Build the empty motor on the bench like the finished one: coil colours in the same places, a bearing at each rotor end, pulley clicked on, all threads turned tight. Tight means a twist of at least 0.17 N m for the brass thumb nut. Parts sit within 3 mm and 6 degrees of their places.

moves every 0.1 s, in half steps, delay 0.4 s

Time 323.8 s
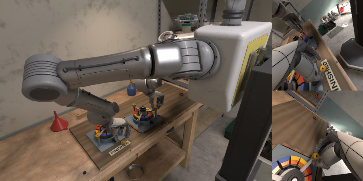C528 R523650469500600500585500553019t515532635i526567636m507568636r489543571e547553509 L471660411500600501426501433039t514477634i525422635m507422636r489457571e436540345

R504498500498604501500t501517495r500500497
R504498500498604501500t501517495r500500497e567510547
R504498500498606501500t501518495r500501497
R503498498498606501500t501518495r500501497e581506547
R503498498498606501500t501518494r500501497
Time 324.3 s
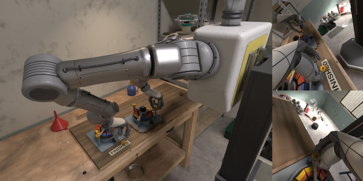C528 R523650469499600501594501466016t516535634i526567635m507568635r489543566e557558517 L471660411500600501426501433039t514477634i525422635m507422636r489457571e436540345

R502498499498606501500t501518494r500501498
R503498501499606503500t501518494e587492537
R503498501499604503500t501518494r500502499e587500529
R502498499497600504500t501517494e612556516
R501498497497600504500t501517495
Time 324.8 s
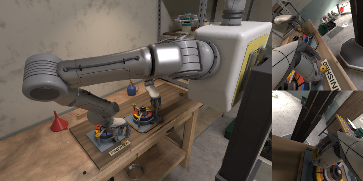C528 R523651469501600501524501403016t516535635i526567635m507568635r489545562e577559530 L471660411500600501426501433039t514477634i525422635m507422636r489457571e436540345

R503498496499602503500t501518494m500492497e630640467
R501498497500604504500t501519494
R501498497502606503500t501519494
R499498498502606503500t501519494m499492497
R499498498502606503500t501519494
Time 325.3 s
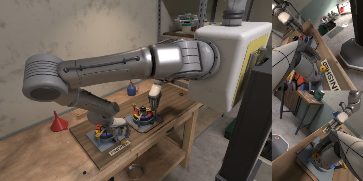C528 R523650469501600500436501423016t516534635i526567635m507567635r489547560e604569535 L471660411500600501426501433039t514477634i525422635m507422636r489457571e436540344

R500498500503606501500t501519494
R498498501503608501500t501519494e477606376
R498498501503606501500t501519494
R500498500503606501500t501519494
R500496500503584498500t501520494i499493498e444550399
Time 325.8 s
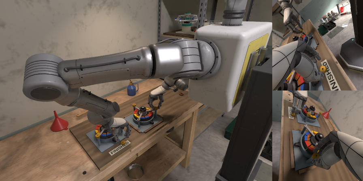C528 R523650469500600499400500509016t516534635i526566635m507567635r489547560e625607513 L471660411500600501426501433039t514477634i525422635m507422636r489457571e436540345

R502498499503542498500t501520493
Rt501520494
Rt500520494
Rt500520494
R501498502502494499500t500510497i499497499m500496499
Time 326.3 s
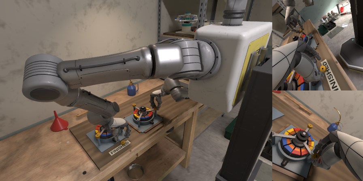C528 R523650468499600499442500581016t516533635i526566635m506567635r489547560e616629481 L471660411500600501426501433039t514477634i525422635m507422636r489457571e436540345

R501498502502484499500t500500499i500499500m499500500
R501498502501460497500t500499500i500501500m500501500
R503498501499426498500e535456592
R504498500500402500500t500501500i500502500m500502500
R504498500500394500500t500501500i500502500m500502500e537410628
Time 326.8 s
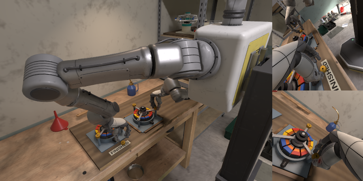C528 R523650469499600500441499581017t516533635i526566635m506566635r489547560e615629480 L471660411500600501426501433039t514477634i525422635m507422636r489457571e436540345

R503498498499394498500t500497499i500505500m500505500
R502498499499394498500r500498505
R502498499497394499500t500498499r500497507
R503498501497394499500i499501500r500497507e446352608
R504498500497394499500t500501500r500499506
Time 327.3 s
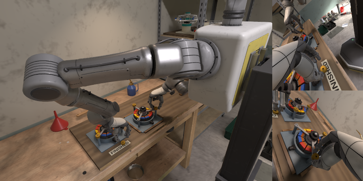C528 R523650469500600501402500519022t515530635i526568635m506569635r489547560e624616503 L471660411500600501426501433039t514477634i525422635m507422636r489457571e436540345

R503498501497394499500
R502496503499398498500e363340542
R500496504499402498500r500500501
R501496502501402497500
R503494498499398498500
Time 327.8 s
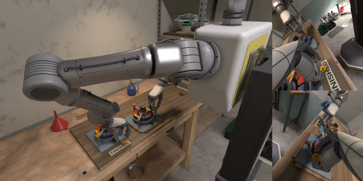C528 R523651468499600501429501430028t515528634i525572635m506573635r489543570e614582530 L471660411500600501426501433039t514477634i525422635m507422636r489457571e436540345

R504494495498394497500
R504496495500392496500
R503496496501392497500
R503496498501394497500e406498447
R503496498501394497500
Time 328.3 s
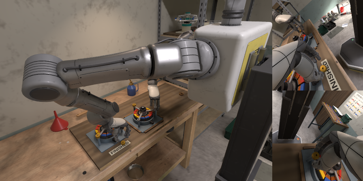C528 R523651469498600501512501401027t515529634i525572635m506573635r489543571e585557533 L471660411500600501426501433039t514477634i525422635m507422636r489457571e436540345

R503498498501394497500e419488444
R503498498502394499500
R504496500503392498500
R506496499503392498500e444480453
R504498500503392498500
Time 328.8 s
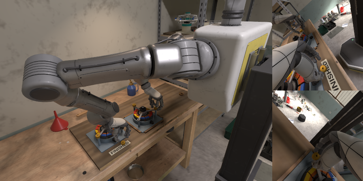C528 R523651469499600499588501453027t515529634i525572635m506573635r489543571e563558522 L471660411500600501426501433039t514477634i525422635m507422636r489457571e436540345

R504498500502410499500
R503496498502450499500
hold
hold
hold
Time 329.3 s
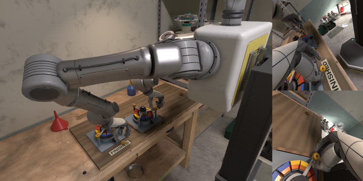C528 R523651469499600500589501545027t515529634i525572635m506573635r489543571e548554510 L471660411500600501426501433039t514477634i525422635m507422636r489457571e436540345

R505500502500504500500t500502500i500498500m501497500
R505500502500512500500t501504500i500496500m501495500
R504500500500518500500m500495500
R503498501500528500500t501504500i500496500m500495500
R503498501500560500500t500499500i500496500m500495500
